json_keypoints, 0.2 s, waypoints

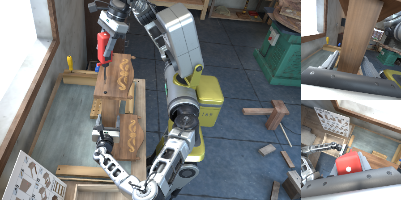R 372 58 648, 30 20 -93, 56 -83 0, 42. L 351 57 297, -2 -100 0, -100 2 0, 71. Base. Camera 282 883 1166, -9 -74 -67, -99 2 11
{"right": {"points": [335.5, 34.5, 759.4, 354.8, 84.0, 647.5, 389.2, 32.7, 647.8]}, "left": {"points": [353.8, 176.7, 297.6, 305.7, 57.6, 297.3, 397.1, 55.8, 297.2]}, "base": [0.0, 0.0, 0.000]}

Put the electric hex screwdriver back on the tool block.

{"right": {"points": [334.9, 34.3, 760.1, 357.0, 79.7, 648.2, 385.8, 36.7, 648.4]}, "left": {"points": [353.4, 177.3, 297.6, 300.2, 58.3, 297.1, 402.0, 56.3, 297.0]}, "base": [-0.1, 0.0, 0.000]}
